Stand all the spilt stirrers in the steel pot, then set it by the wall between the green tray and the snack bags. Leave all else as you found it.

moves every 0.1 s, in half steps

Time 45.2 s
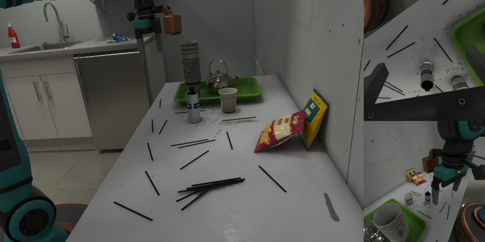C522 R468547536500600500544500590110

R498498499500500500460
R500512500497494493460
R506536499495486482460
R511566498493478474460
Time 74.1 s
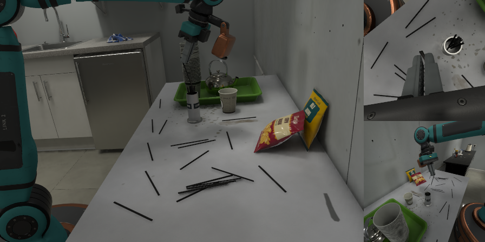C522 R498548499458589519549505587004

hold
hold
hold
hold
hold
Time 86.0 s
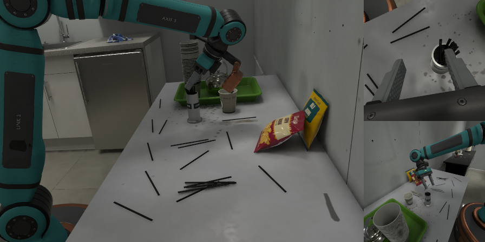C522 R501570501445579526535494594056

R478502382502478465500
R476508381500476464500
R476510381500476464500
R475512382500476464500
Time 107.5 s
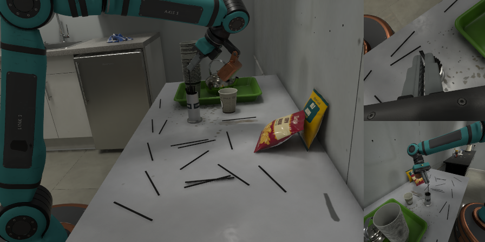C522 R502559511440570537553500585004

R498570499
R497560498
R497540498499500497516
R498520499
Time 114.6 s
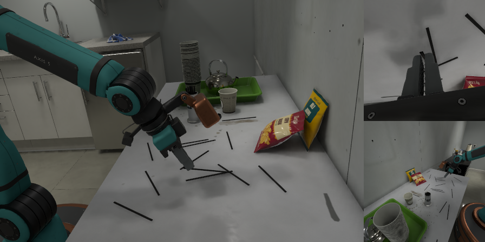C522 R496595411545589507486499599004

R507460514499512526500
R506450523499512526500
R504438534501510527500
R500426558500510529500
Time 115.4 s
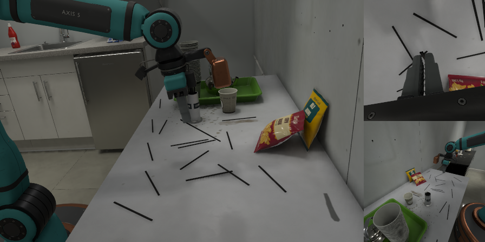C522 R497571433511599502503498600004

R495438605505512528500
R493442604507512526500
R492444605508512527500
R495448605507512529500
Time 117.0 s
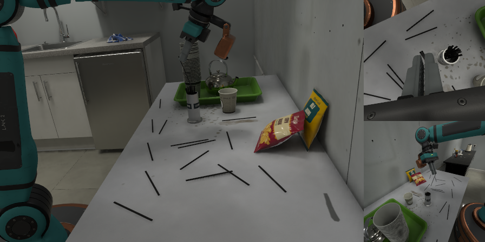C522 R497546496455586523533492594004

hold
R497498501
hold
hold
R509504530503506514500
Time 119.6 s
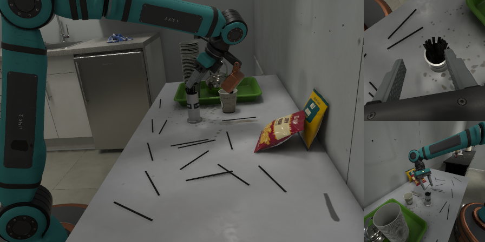C522 R503570505446579528549503587056

R509508407471516468500
R509512405471514468500
R509516405471516468500
R507520406471516468500
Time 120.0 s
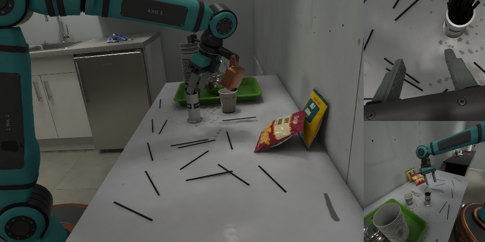C522 R505572488464592517559508581056

R507520406471516468500
R506522408470514470500
R506522408470514470500
R508524409471516468500
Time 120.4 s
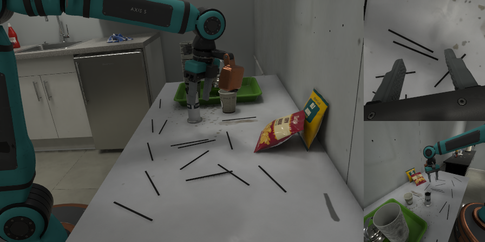C522 R506576471483599502568510573056

R508526409471516468500
R506528408471516468500
R507530411471516468500
R507530411471516468500
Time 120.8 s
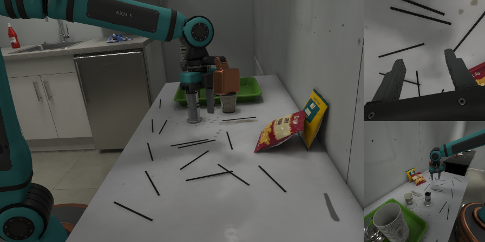C522 R508582455502599486577508563056

R507532413471516468500
R506534415471516471500
R506534427470516470500
R505532443471514471500
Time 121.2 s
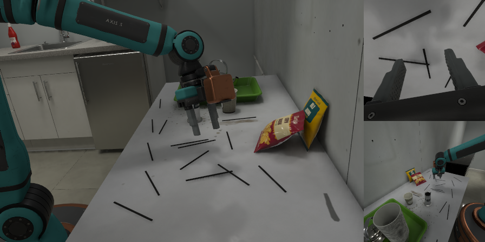C522 R510588440517593468584503554056

R502520468480510479500
R500508486491504489500
hold
hold
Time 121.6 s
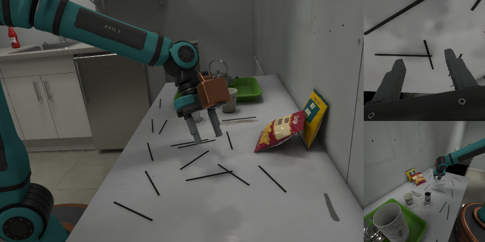C522 R510591436524588459586500550056

hold
R513518473492500494468
R528538447481500489500
R535558437476500486500
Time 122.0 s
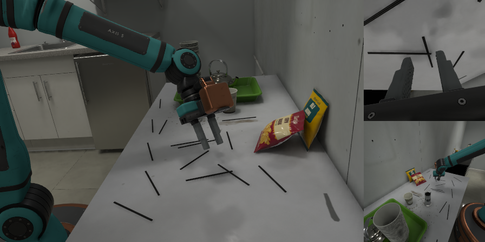C522 R514595430527584453586500550024

R526562450474500485500
R513552470472500484500
R504538486474500485500
R501520496482500488500
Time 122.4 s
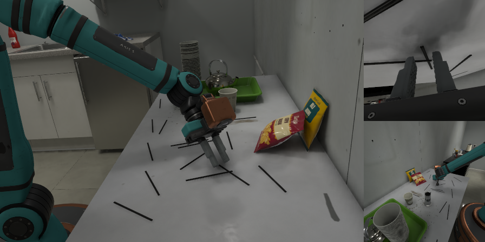C522 R517604425535573440586500550024

R498510499
hold
hold
hold
R498500499502500501482
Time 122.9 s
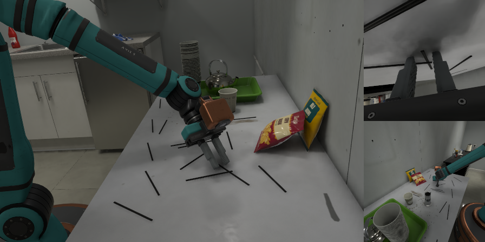C522 R517605425536570439586500550024

hold
hold
R500500500500500500500
hold
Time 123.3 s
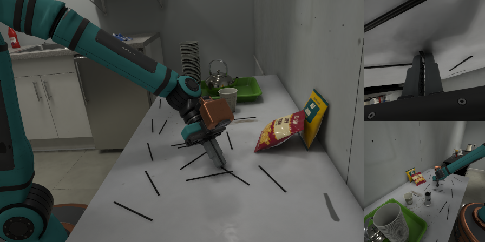C522 R516605425536571439586500550004

hold
hold
R498496499
R498492499
R498490499
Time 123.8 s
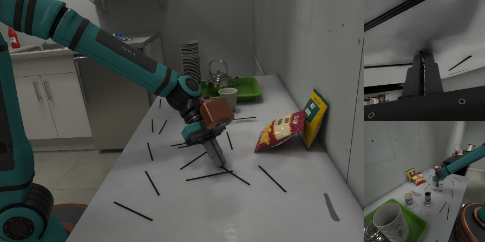C522 R517605425536571439586500551004

R497488498502500501500
R495482497510496507500
R492472494520492513500
R491464492527490518500
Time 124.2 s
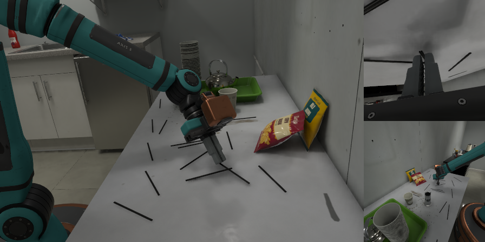C522 R516602425534575443585501552004

R492460490528488519500
R494458491528488519500
R494454494528488519500
R491440506527488521500
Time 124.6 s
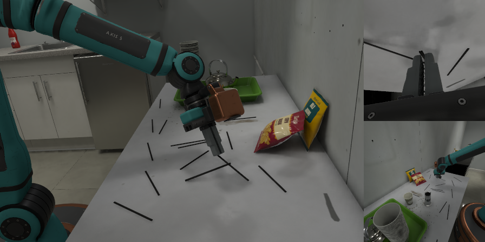C522 R515594423527589462580501559004

R487426523527488521500
R478414550526488522500
R473410576525490524500
R470412595525490524500
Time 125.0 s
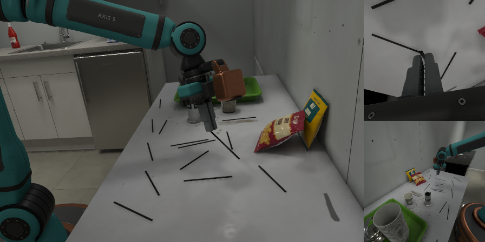C522 R512579433516596479576502565004

R470418603525488524500
R469426604524488526500
R469430607524488526500
R469438607523488527500
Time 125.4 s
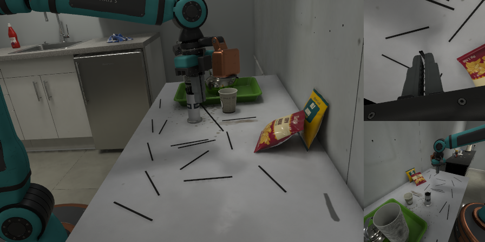C522 R506566452502600494570503571004

R471440608524488528500
R474446608522488529500
R475450609522488529500
R477454610522488529500
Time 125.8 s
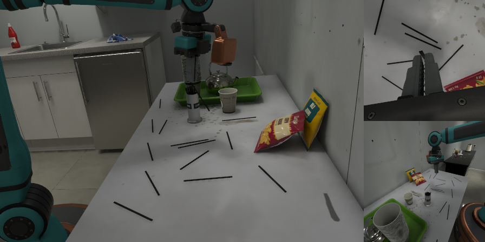C522 R502556472485599507563505577004

R479456611520488531500
R480462612520488531500
R483466611518488531500
R488476600518488531500
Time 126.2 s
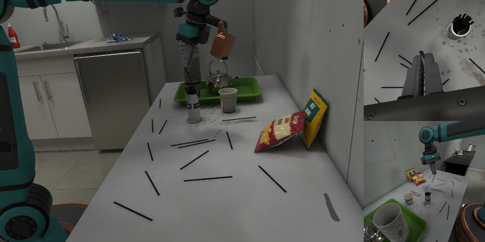C522 R499549492466593516556506583004

R495484583516490530500
R497492551513494521500
hold
hold
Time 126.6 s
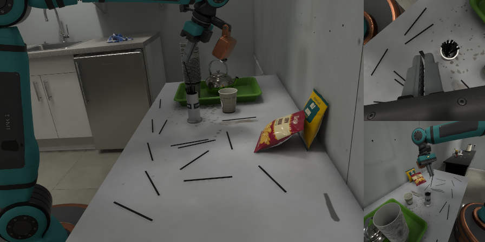C522 R499548501455587521552506585004

hold
hold
hold
hold
R503506521509494511500
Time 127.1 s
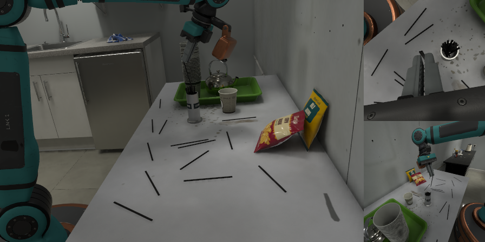C522 R499548501455587521552507585004

R511512541520490523500
R519516551529488532500
R520510542529488532500
R509512526520492521500
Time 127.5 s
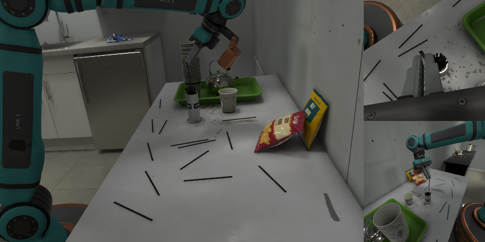C522 R502551508440575529545502589004

R502520516
R496536507
R496552502
R498568499
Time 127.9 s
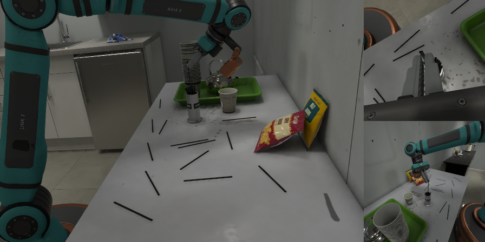C522 R502557510437571531544500590004

R498574499
R498566499500500500500
R498554499500500500516
R498532499
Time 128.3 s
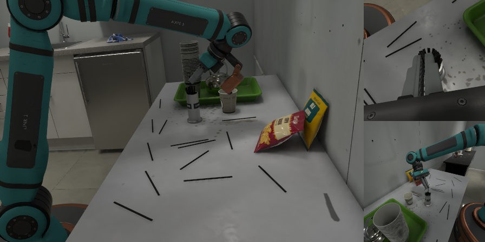C522 R502570510436571531544500590012

hold
hold
hold
hold
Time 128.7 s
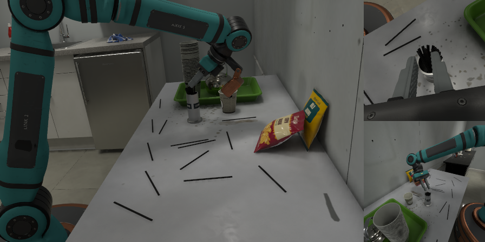C522 R502571510436571531544500590020

R493480496491508492508
R488462489480518484500
R470450477472524477500
R454458464471526476500
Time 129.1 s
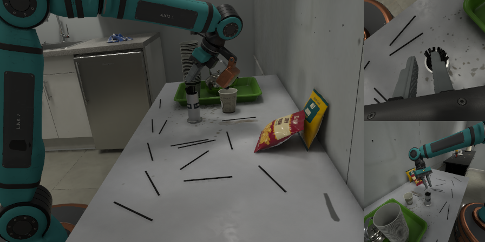C522 R499566508447580528553506584020

R441476455471524476500
R435490449471524476500
R432504450470524477500
R434512451470524477500
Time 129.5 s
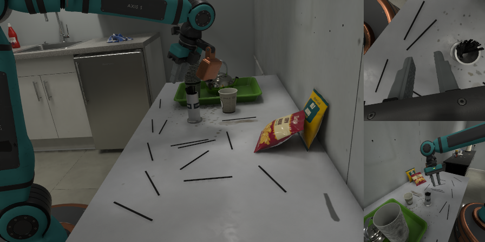C522 R490564500461590521566511575028

R436520452471524476500
R437526450471524476500
R437530453472524477500
R439532454471524478500
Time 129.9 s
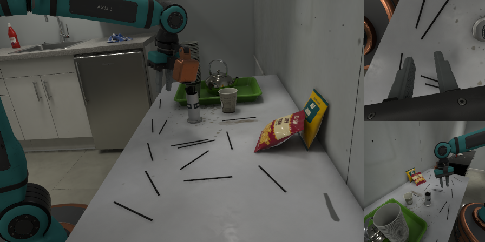C522 R478569492477597508578513561028

R441536455471524476500
R442538457471524476500
R446544459471524476500
R449548461470524477500
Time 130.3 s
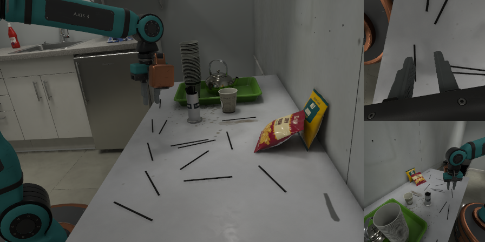C522 R467578483494599490589510544028

R454554462470524477500
R458556465472526477500
R469554474472526477500
R481546482474524478500
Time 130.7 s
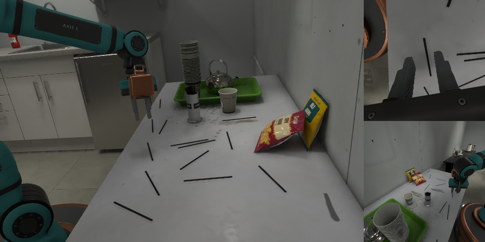C522 R460588477505596473596503527028

R491530492481514485500
R495512497490506493500
hold
hold
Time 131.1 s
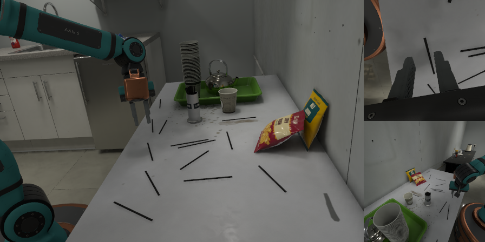C522 R460591476508594466597500523028

hold
R504520476489500498496
R510542456479500496500
R512562453471500493500
R509562465471500493500
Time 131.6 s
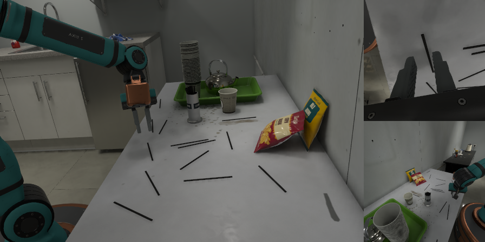C522 R461597471510590457597500523024

R504550483471500493500
R500534493471500493500
R498516499480500494500
R497508498489500498500
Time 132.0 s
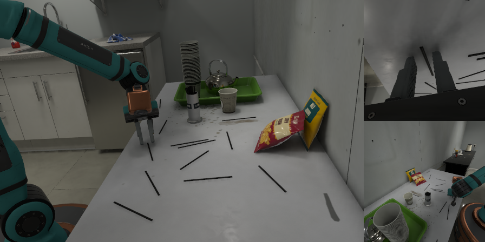C522 R462604469513581443597500523024

hold
R498500499
hold
R498498499500500500476
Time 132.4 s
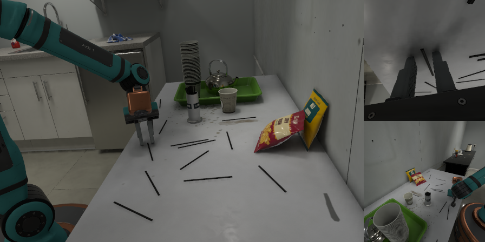C522 R462605468514580441597500523024

hold
hold
hold
hold
hold
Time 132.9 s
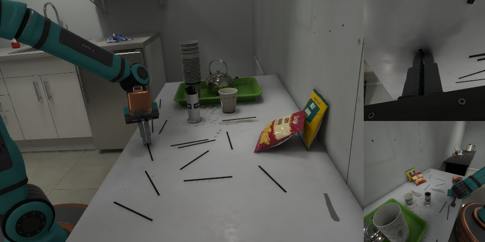C522 R462605468514580441597500523003

R499466502517500504500
R503432507532500507500
R508400520544500510500
R515390534544498510500
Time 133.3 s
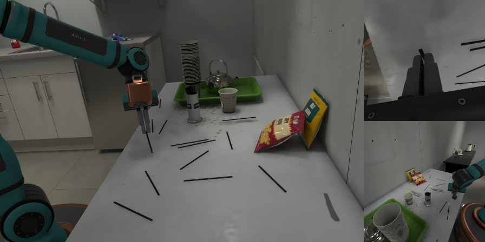C522 R463593470509590457597501523003

R524392550543498512500
R528398555544498510500
R530408559544500510500
R531414557544500510500
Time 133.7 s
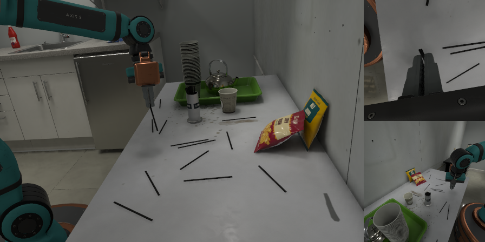C522 R468575481503599483597501524003

R535420559543500512500
R536426558544498510500
R538430559544498510500
R537436556545498511500
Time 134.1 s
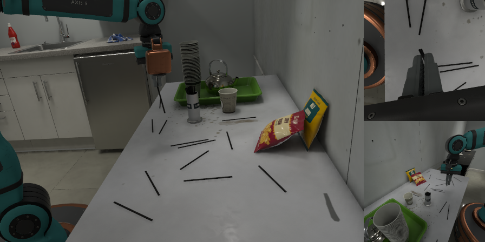C522 R475562491496599510597501525003

R540440556545500511500
R541446554545500511500
R543450555544500510500
R543456551544498510500
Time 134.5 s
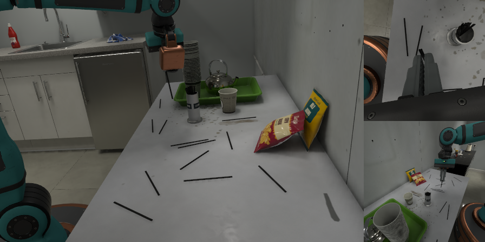C522 R483553501489592537597501526003

R543468541543498512500
R539478528543498512500
R526488515529500507500
R511492505515500503500
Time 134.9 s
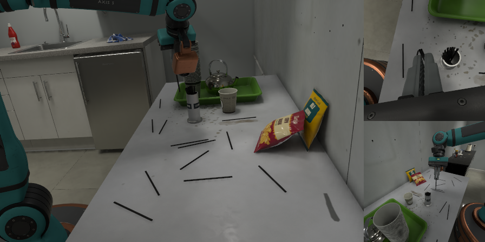C522 R490549506483581557596501527003

hold
hold
hold
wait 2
R518506505515500503500
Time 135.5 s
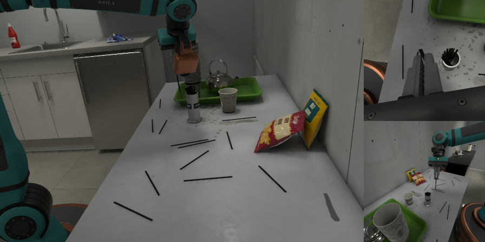C522 R490549507483580557596501527003

R540512512530500508500
R555514511543500512500
R549510506543500512500
R531510501530500506500
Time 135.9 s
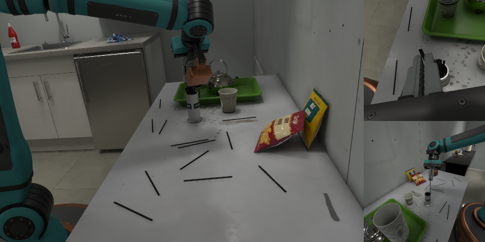C522 R499552508478563575596501527003

R513518502515500503500
R501534503
R499550502
R497564501
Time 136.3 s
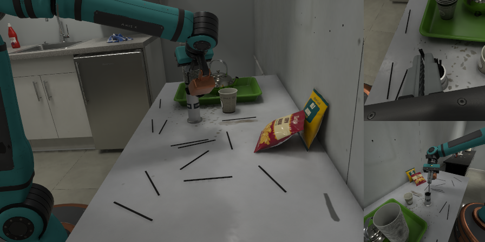C522 R500559509478560577596500528003

R498570499
R497562498
R498550499498500499517
R498528499
